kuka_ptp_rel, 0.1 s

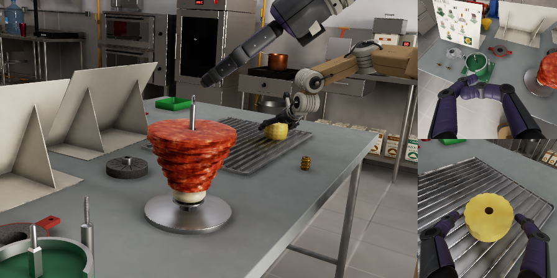R joints 101 73 -124 93 -64 -54 -91, 390 -701 894, 29 -77 -57, -94 -35 0, 105, tips 0 -61 146, 0 60 147. L joints 133 43 -100 89 -72 -3 -137, 575 315 1203, 75 -6 -66, -7 -100 0, 0, tips 0 -29 105, 0 -25 146. Torso joints 468. Base. Camera 547 827 1267, 6 -96 -27, -100 -8 6

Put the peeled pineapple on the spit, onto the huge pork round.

R: GRIP(95.3)
R: SET_thumb({thumb_x 0.0, thumb_y 8.2, thumb_z 1.0})
R: SET_index({index_x 0.0, index_y -6.3, index_z 0.1})
